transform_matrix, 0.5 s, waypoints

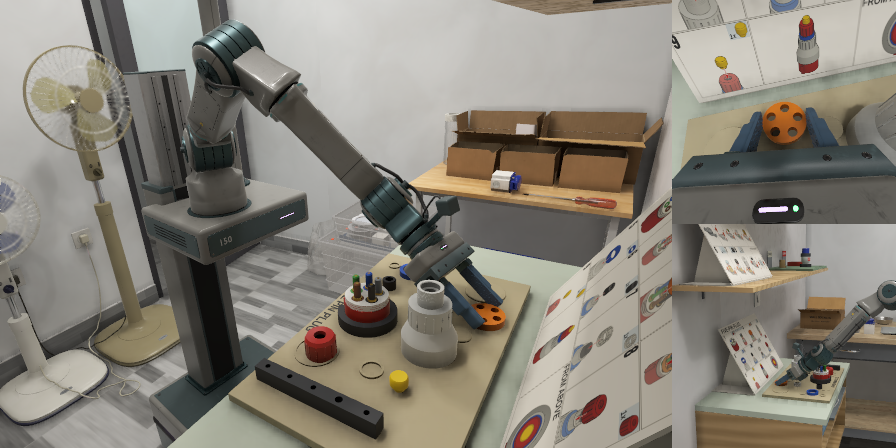R 789 -29 31, 80 -3 -60, -3 -100 0, 55. Camera 980 -553 394, -63 68 -38, 75 66 -6
matrix: 0.598 -0.031 0.801 0.789 -0.015 -1.000 -0.027 -0.029 0.801 0.005 -0.598 0.031; gripper: 0.055

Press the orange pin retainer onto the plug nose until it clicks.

matrix: 0.597 -0.030 0.801 0.763 -0.015 -1.000 -0.027 -0.048 0.802 0.004 -0.598 0.067; gripper: 0.044
